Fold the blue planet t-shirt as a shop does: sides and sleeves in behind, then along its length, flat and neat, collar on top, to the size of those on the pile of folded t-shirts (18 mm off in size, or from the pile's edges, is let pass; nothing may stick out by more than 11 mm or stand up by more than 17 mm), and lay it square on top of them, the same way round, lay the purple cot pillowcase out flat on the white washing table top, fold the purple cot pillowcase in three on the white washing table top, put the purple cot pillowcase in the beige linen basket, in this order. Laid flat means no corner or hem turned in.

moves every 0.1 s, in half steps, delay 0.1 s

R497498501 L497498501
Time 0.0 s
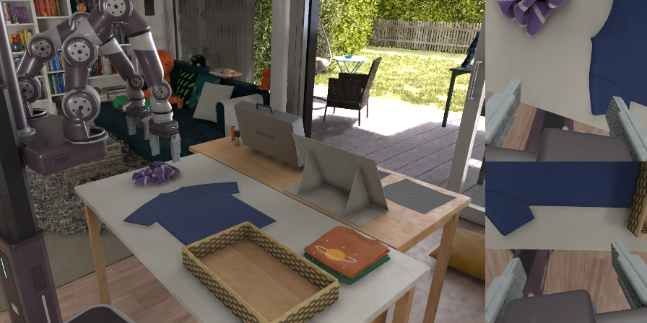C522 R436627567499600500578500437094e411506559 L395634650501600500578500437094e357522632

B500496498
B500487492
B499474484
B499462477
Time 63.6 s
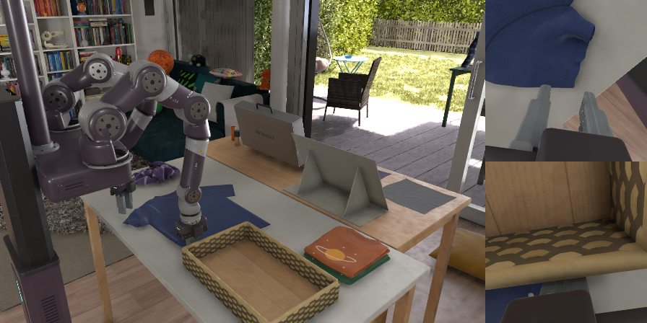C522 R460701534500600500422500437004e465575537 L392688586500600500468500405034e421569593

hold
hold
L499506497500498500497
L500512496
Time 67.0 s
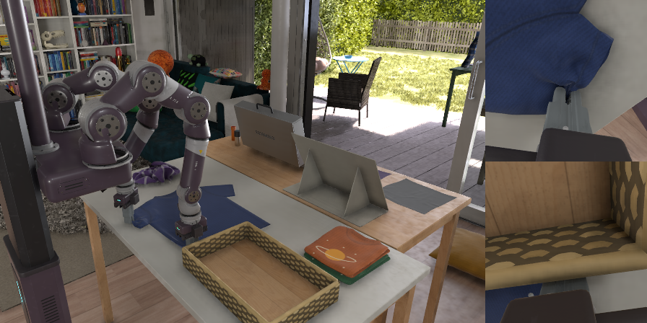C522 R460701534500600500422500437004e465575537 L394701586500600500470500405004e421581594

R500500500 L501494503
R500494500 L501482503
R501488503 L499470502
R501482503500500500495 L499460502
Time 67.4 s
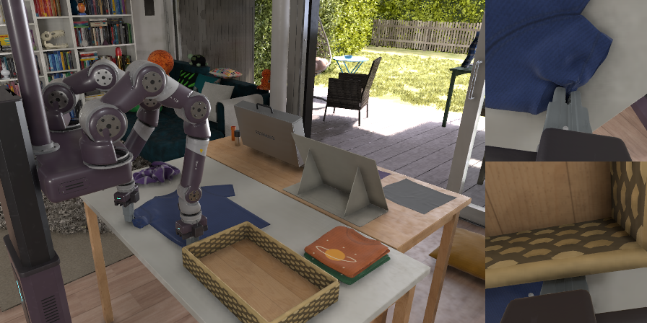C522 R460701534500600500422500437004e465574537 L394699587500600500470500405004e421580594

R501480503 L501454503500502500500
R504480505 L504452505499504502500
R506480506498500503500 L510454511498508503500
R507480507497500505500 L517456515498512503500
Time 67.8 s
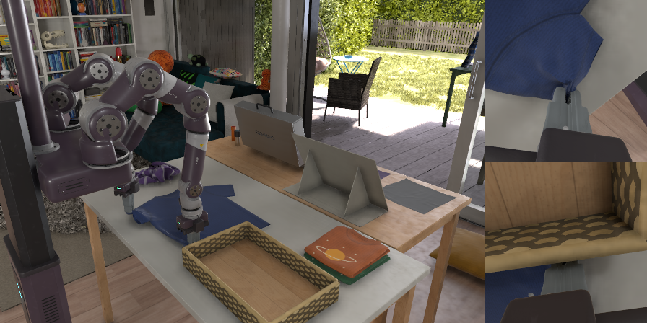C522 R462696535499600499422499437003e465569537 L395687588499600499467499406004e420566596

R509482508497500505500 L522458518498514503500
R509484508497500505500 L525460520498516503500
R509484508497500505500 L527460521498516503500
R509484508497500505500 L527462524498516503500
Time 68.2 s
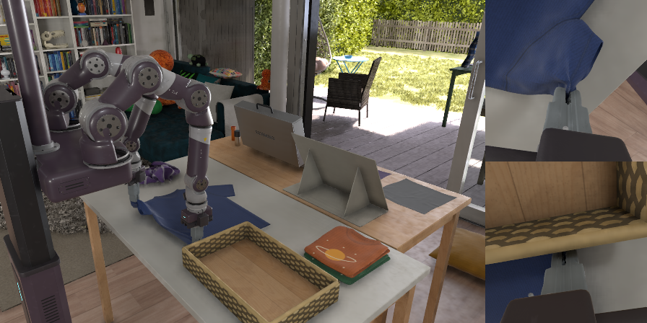C522 R464693537495600497422495437003e466566538 L400679592497600498457497410004e419557599

R511484509497500505500 L527466524497518505500
R510484511496500507500 L529468525497518505500
R511486512496500507500 L532468527498518503500
R511488512497500505500 L532470527498518503500
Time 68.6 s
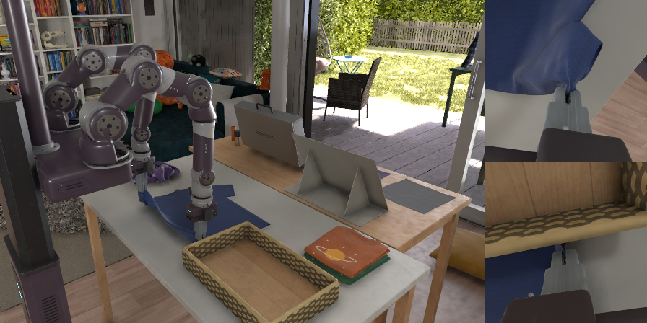C522 R466689539491599494423490437003e467563539 L407671598493600497446493416004e416546602

R512488510496500507500 L532474527497520505500
R512490510496500507500 L532478527495522504500
R514490511496500507500e522498518 L533480526493524503500e496492507
R513492513495500508500 L534484528492524505500
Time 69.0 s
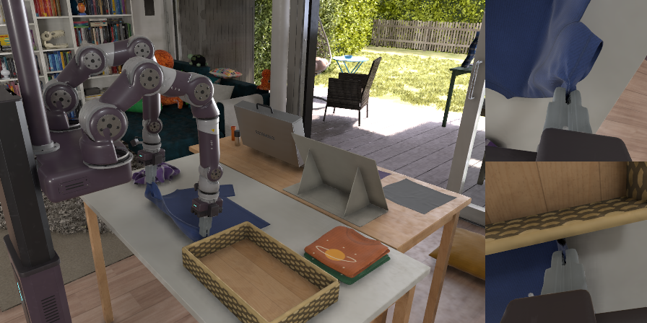C522 R470687542487599491423484438003e468562540 L414666604489599495433489426004e414541604

R513496513493500507500 L533492530492524505500
R514498511494500506500 L533500530493524503500
R512498510496500507500 L534506528494524501500
R512500510496500507500 L532512527493524503500
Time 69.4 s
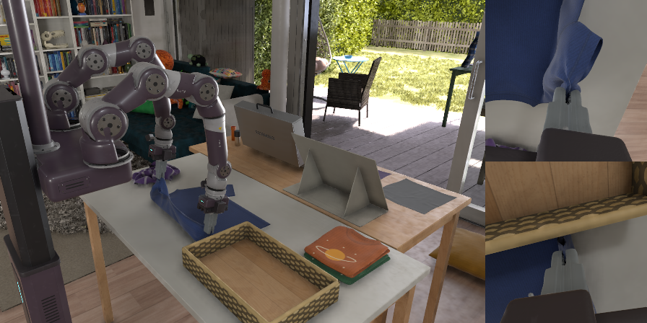C522 R473686544481597487424477439003e471563543 L422665611485599492421483441004e414541607

R514504511496500507500 L532516527493522503500
R513506513496500507500 L533518530494520501500
R511506512496500507500 L531522529494520501500
R511508512496500507500 L531526526494518501500
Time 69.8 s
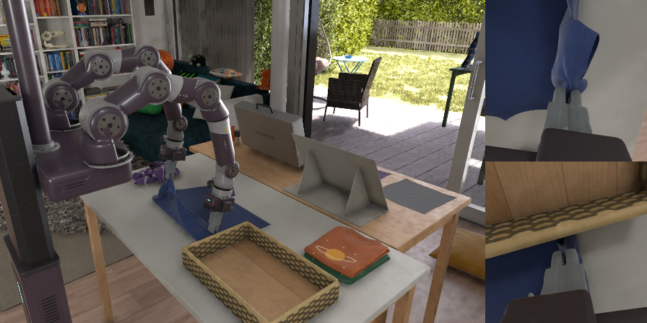C522 R476688547475596484426471440003e472566544 L430669618481598490413478456004e416548611

R511510509495500504500 L531528526494518501500
R511510509495500504500 L529530525493520500500
R511510509497500505500 L527532524493520500500
R511512512497500505500 L526536523493518500500
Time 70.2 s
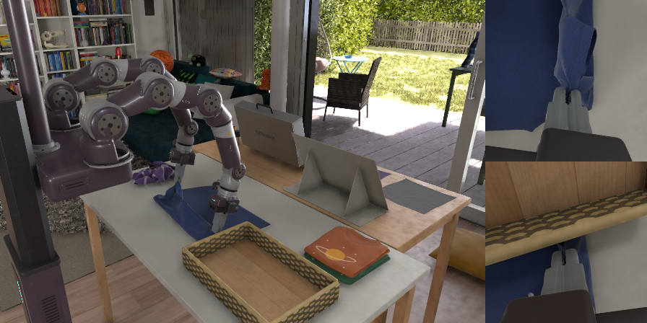C522 R479690550471594480427465441003e473572545 L437675624477597487408474471003e419559614

R511512509496500507500 L523538519493518500500
R507514507496500507500 L522540518493518500500
R506514506498500503500 L518542516496516500500
R504514505498500503500 L515544514496512500500
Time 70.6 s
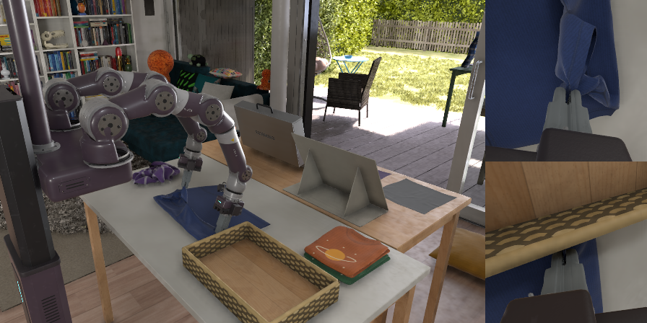C522 R482693552467592477429460442003e474579546 L443684628474595485405472486003e420573616

R502514504 L512542510498508499500
R502514504 L507540507499504497500
R502510501 L502530504499502497500e497542501
R500506500 L499522502500502500500
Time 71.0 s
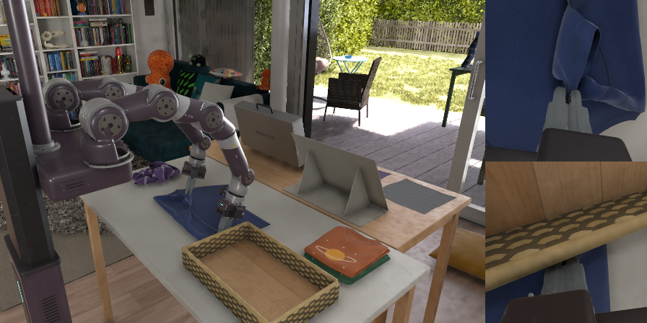C522 R483697553465591477430458442003e474584546 L445693631473595484405471492003e419588616

R500502500497500501500 L498510499
L498500499501500498500
hold
L498498499
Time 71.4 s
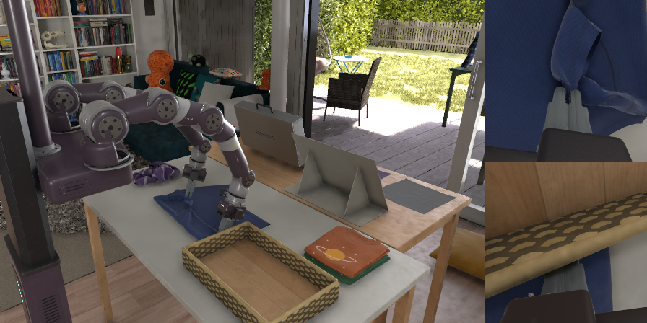C522 R483698553465590476430458443003e474586546 L445695631473595484404472492003e419591616

hold
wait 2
R501498503 L500500500
R504498505501500498500 L501502503
R509498508 L498502503501500498500
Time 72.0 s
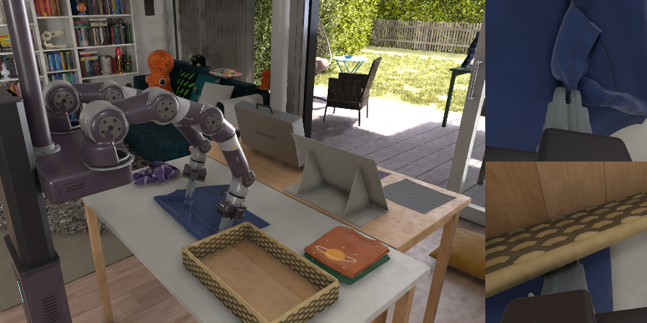C522 R483698553465591476430458443003e474586547 L446696631473595485404472492003e419591616

R511500509501500498500 L496504502500500496500
R511500509502500497500 L497504501
R512498510 L496504502501500498500
R511498509 L498502503502500497500
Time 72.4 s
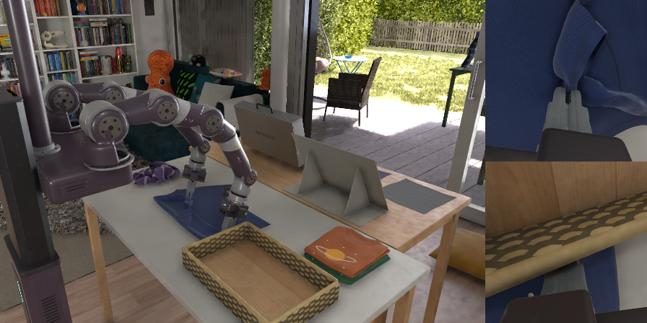C522 R486698555467591477429460442003e474587547 L446697632475596485404473492003e419592616

R507500507501500498500 L497502501
hold
hold
hold
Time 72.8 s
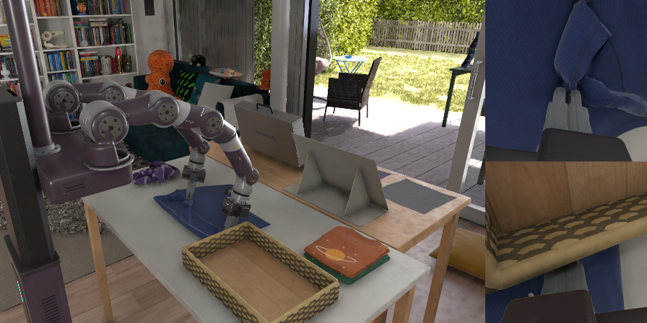C522 R488698557468592477429461442003e474589547 L445698632476596486404475492003e419592617

hold
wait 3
R498496499501500498510 L497496498501500498506
R498496499503500495520 L497494498502500497518
R498494499506500494500 L498494499503500495500
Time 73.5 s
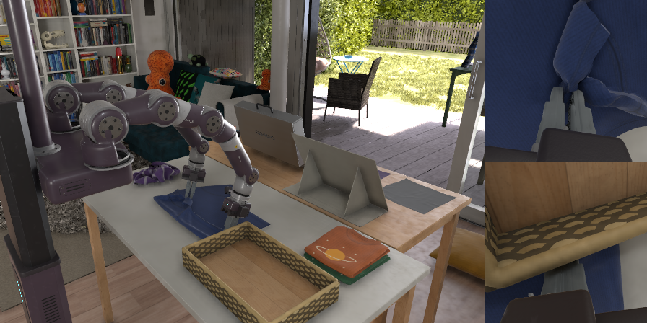C522 R488698557469593478428463442003e474587547 L445697632477596486403476492021e419590617

R499494502508498491500 L500496500504500493500
R502494504510500485500 L504496500505500492500
R509494508512500481500 L512496500507500488500
R512496510514500481500 L516496501508500486500
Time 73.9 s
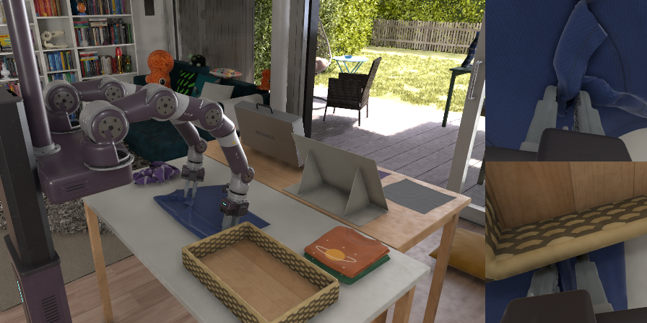C522 R489697558478596484425473439023e473582547 L446697632483598490402482491021e419587617

R512498510514500481500 L518498502510500485500
R512502510513500480500 L518502502510502485500
R511506512513500480500 L514506500510502485500e508492498
R510510511512500484500e499498502 L514508500508500486500e507496500
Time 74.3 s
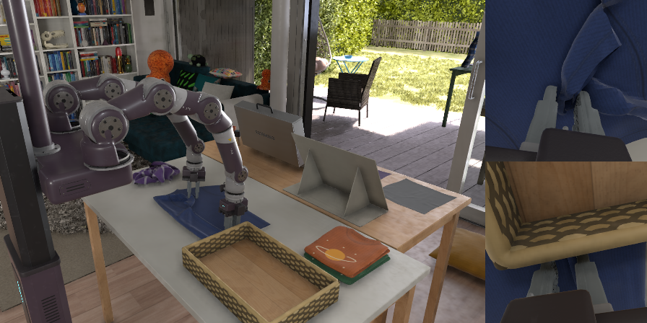C522 R492698560493600494423491437023e472578546 L451697633493600497401493491021e420583615

R509510508509500489500 L510510499506500490500
R505510503504500493500 L506510501
R502508501502500497500 L502510501
R500504500 L500504500
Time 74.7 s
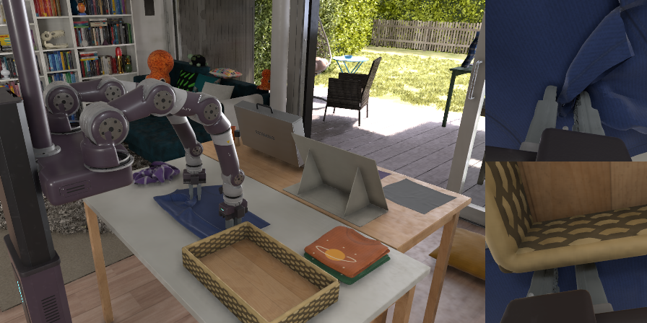C522 R494700562500600500422500437023e472578546 L453700633499600500400499491022e421584615

hold
hold
hold
R494496501 L498488499
R490494505500500500497 L497474498
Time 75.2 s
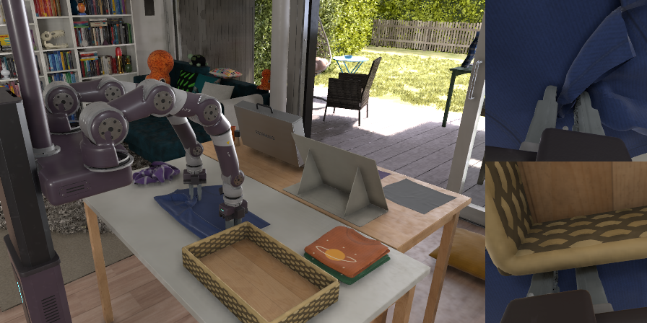C522 R494701562500600500422500437023e472579546 L453700633499600500400499491022e421584615

R481494512 L496458500
R473494521500500500503 L493448500
R459494538 L489442503
R450496554 L484440507498498499500
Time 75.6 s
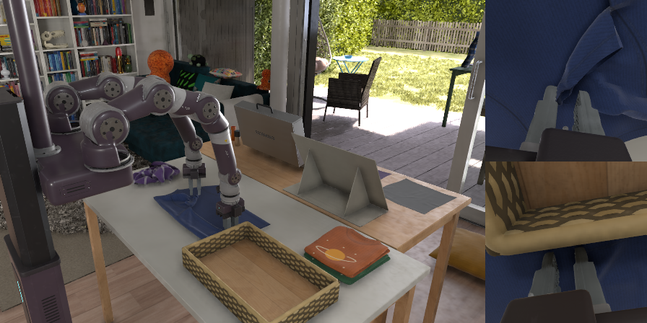C522 R491700565500600500422500437022e470578549 L453692633500600500400500491021e421575615

R446498560 L483446508498496499500
R446498560 L483456508499492502503
R446498560 L483464508499484502500
R446498560 L483470508499474502505
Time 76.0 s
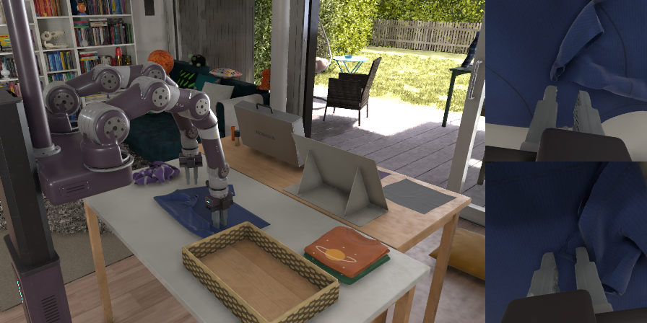C522 R479700577500600499422500437022e462578558 L449681635500600500401500487021e419564616

R446498560 L483474508501470503500
R448498557 L483476508502470501503
R456498548 L482478505500470500500
R467496534 L484480507500470500500
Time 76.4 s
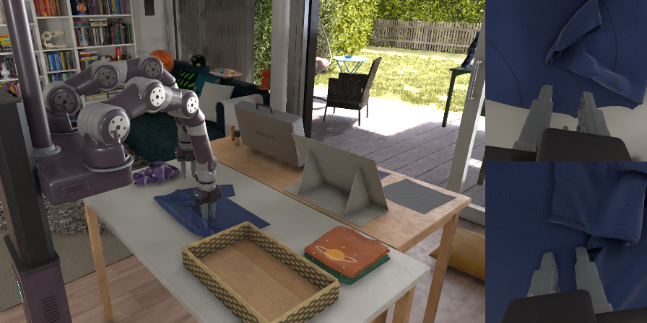C522 R468700591500600499422500437022e452579566 L446675637500600500406500467029e416558618

R482486517 L488482504500472500500
R496474502 L490484501500476500500
R506454490 L491486499499478502500
R511440483 L492488497499480502500
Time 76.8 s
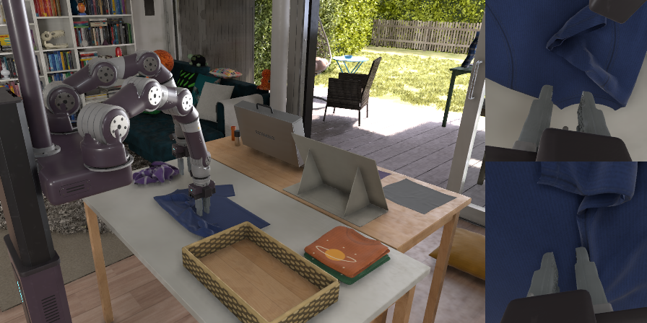C522 R463697596500600500422500437022e448577569 L443671638500600500415500447029e414554619

R513442482 L494492499500486500500
R512456484 L497494498502490501500
R506476490 L497496498
hold
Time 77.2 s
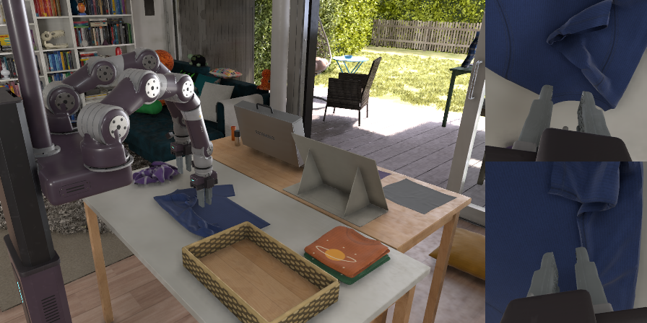C522 R466685592500600500422500437022e450565566 L442669638500600500422500437029e413552619

hold
hold
R499498497500494500500 L499498497500494500500
R501498494500488500500 L500498496500488500497
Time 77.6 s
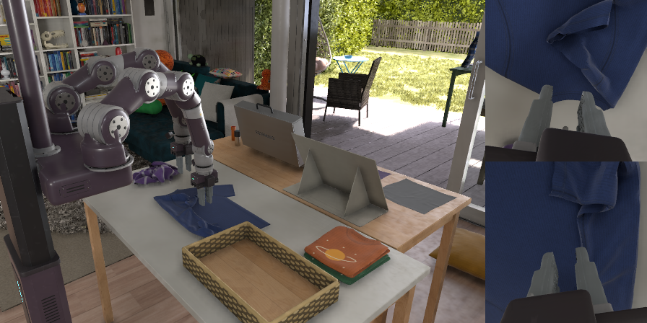C522 R466685592500600500422500437022e450565566 L442669638499600500422499437029e413552619

R503498492500484500500 L500500493500482500500
R505498492500478500500 L500502493500476500500
R506498490500472500500 L500504493501472498500
R506498490500470500500 L499504490501468498495
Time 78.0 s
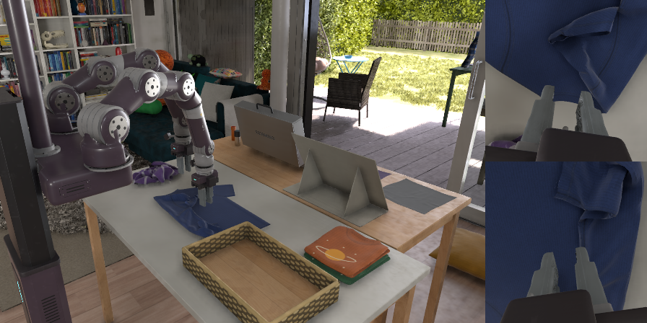C522 R467684591500600500431500428022e451564565 L442670637499600500432499427026e414552618

R508498491501470498500 L500506488500466500500
R508498491501470498503 L500508488500468500500
R506498490500470500500 L499508490500468500500
R506498490500470500500 L497508489500468500495
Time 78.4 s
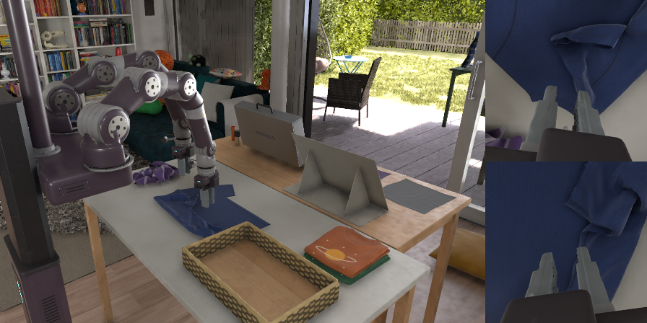C522 R469685589500600500450500414025e452564564 L442672635500600500452500412021e415553617

R506498490500470500500 L497510489500468500500
R506498490500470500500 L499512487500468500500
R506498490500470500500 L499514487500468500500
R506498490500470500500 L499514487500468500496
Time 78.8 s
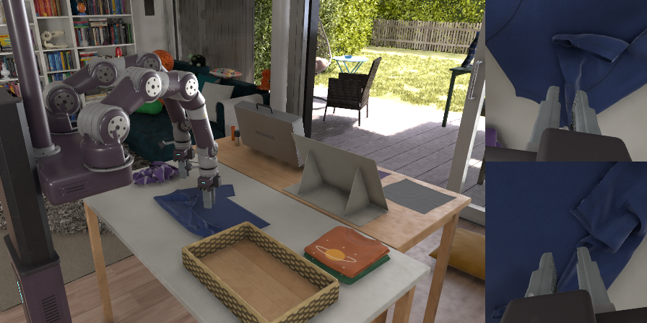C522 R471684587500600500471500404025e454564563 L442674633500600500475500403016e416555617

R506498490498470499500 L499514487500468500500
R508500491498470499503 L499514487500468500497
R508500491500472500500 L496514488502468501500
R509498489500472500500 L496514488502468501500
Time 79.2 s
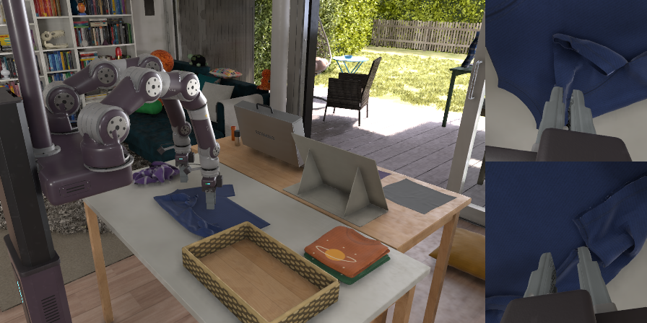C522 R473685586500600500494500400028e455564562 L442678631500600499500499400009e417558616

R506498490500470500500 L497516486501468498500
R506498490500470500500 L497516486501468498500
R508500491500470500500 L497516486500468500500
R508502491500468500500 L498518485500468500503
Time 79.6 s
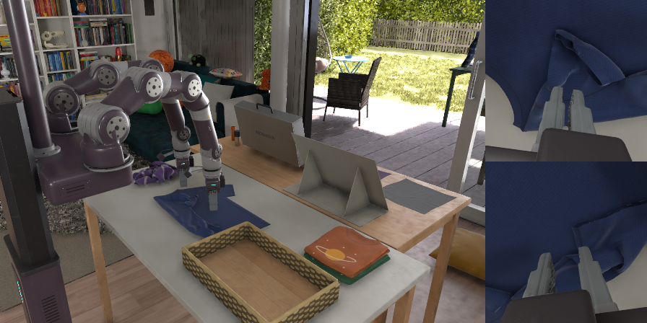C522 R475685584500600500517500402028e456564561 L442682628500600500525500403009e418561615

R508506491500468500500 L496522483500466500503
R508512491500468500500 L495522485500468500495
R508514491501470498500 L497522486500470500500
R507514493501474498500 L497522486500474500500
